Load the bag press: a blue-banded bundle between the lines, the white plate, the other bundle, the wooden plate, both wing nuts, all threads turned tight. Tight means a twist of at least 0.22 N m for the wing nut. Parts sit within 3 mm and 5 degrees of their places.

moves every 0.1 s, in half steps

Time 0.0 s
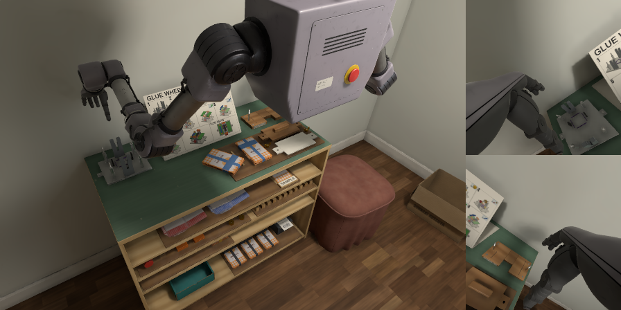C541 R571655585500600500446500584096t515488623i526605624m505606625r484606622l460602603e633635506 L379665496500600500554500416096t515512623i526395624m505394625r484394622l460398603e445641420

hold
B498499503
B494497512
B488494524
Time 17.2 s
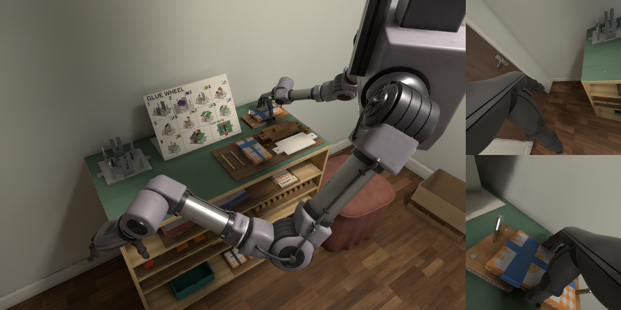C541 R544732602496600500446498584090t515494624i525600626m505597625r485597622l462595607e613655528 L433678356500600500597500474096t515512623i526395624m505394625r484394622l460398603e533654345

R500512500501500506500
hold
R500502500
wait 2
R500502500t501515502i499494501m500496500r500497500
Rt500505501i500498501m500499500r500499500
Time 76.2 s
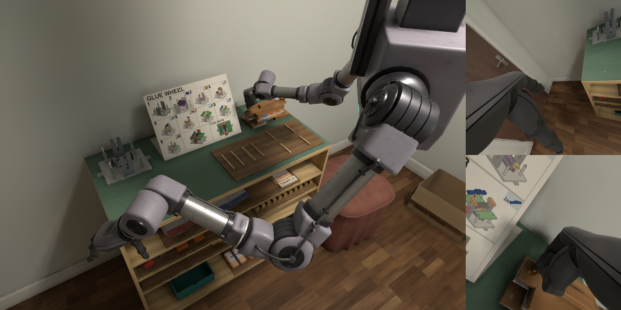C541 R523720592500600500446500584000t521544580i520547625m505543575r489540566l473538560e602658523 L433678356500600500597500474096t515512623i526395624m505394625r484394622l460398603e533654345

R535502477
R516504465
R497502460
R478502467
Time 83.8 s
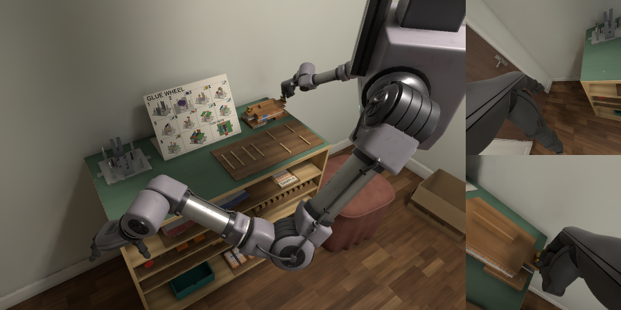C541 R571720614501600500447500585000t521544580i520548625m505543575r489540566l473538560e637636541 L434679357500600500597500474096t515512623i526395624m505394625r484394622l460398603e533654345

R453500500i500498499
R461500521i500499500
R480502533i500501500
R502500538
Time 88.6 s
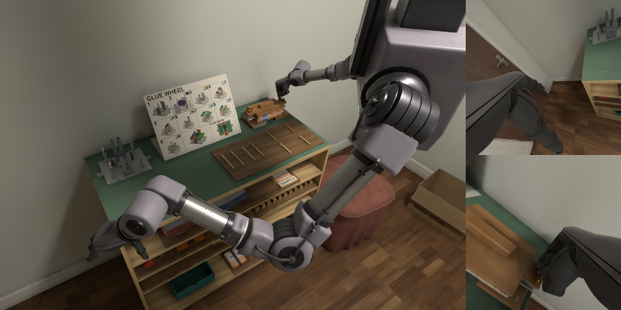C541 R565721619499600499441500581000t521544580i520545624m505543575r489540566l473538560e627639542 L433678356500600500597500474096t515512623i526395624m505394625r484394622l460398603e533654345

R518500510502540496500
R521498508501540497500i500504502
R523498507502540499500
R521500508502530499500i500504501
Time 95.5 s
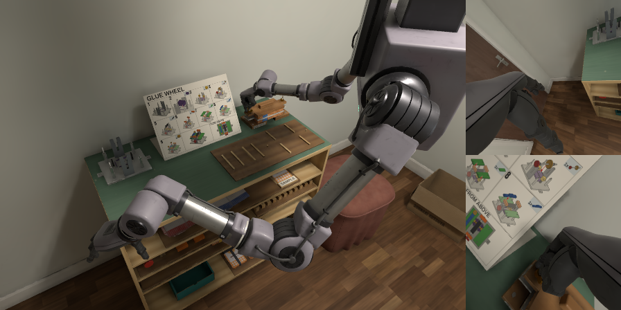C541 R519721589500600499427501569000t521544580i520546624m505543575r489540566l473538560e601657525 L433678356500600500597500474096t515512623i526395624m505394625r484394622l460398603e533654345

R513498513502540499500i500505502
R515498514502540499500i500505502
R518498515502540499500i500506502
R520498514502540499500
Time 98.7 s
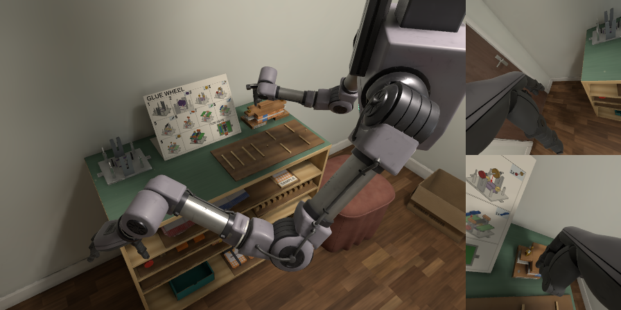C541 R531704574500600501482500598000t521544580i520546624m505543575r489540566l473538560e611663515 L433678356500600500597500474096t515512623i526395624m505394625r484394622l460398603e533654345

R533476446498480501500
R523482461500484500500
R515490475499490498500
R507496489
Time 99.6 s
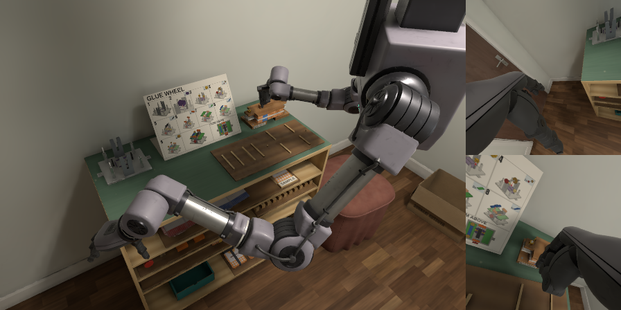C541 R537700564501600500470500596000t521544581i520547624m505543575r489540566l473538560e622662514 L433678356500600500597500474096t515512623i526395624m505394625r484394622l460398603e533654345

Rt497481538i503538504m500512532r500501524l501497514
Rt495458540i504547500m500541547r499527550l499510538
Rt495448525i504540496m500554539r496554550l492543547
Rt497463507m500545517r495563528l487563529
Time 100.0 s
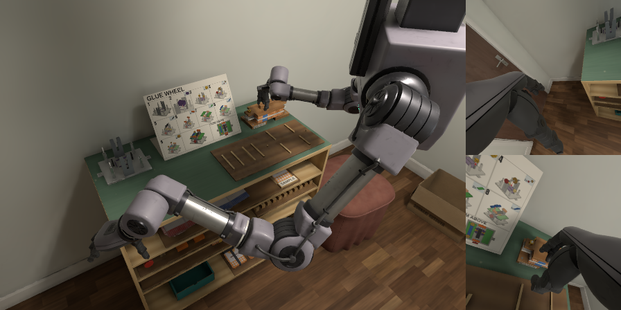C541 R537700564501600500470500596062t516508625i525592628m505578623r488563617l472547599e622662514 L433678356500600500597500474096t515512623i526395624m505394625r484394622l460398603e533654345

Rt499481498i501513496m500524501l490550507
Rt500493498m500513499r498519498
Rl498510495
hold
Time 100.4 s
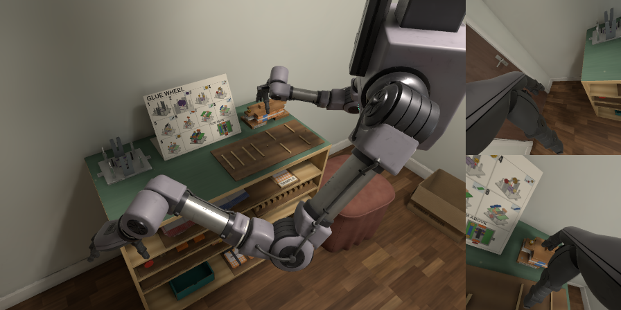C541 R537700564501600500470500596096t515488623i525601626m505605625r484606622l461598605e622662515 L433678356500600500597500474096t515512623i526395624m505394625r484394622l460398603e533654345

hold
hold
Rl500500501
hold
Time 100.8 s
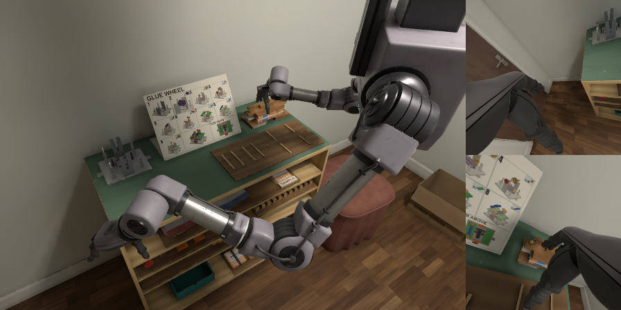C541 R537700564501600500470500596096t515488623i525601626m505606625r484606622l460602603e622662515 L433678356500600500597500474096t515512623i526395624m505394625r484394622l460398603e533654345

hold
hold
Rl500502499
hold
hold
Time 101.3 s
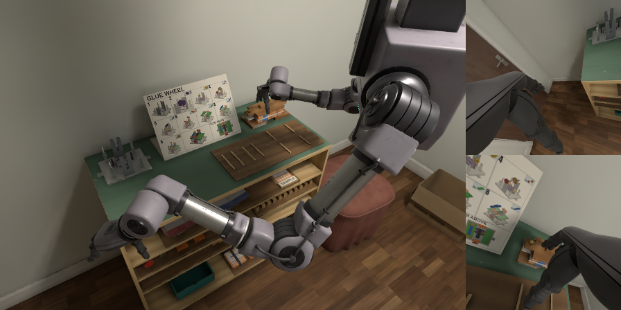C541 R537700564501600500470500596096t515487623i525601626m505606625r484606622l460602603e622662514 L433678356500600500597500474096t515512623i526395624m505394625r484394622l460398603e533654345

hold
hold
hold
hold
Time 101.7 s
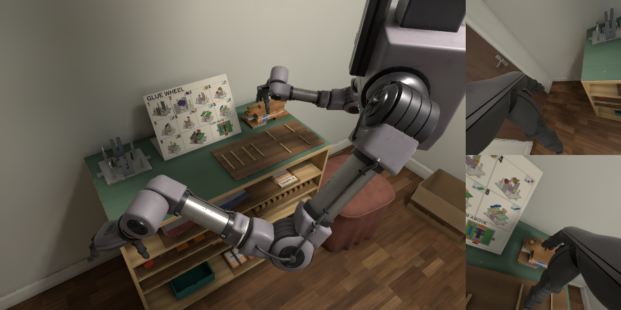C541 R537700564501600500470500596096t515487623i525601626m505606625r484606622l460602603e622662514 L433678356500600500597500474096t515512623i526395624m505394625r484394622l460398603e533654345

done
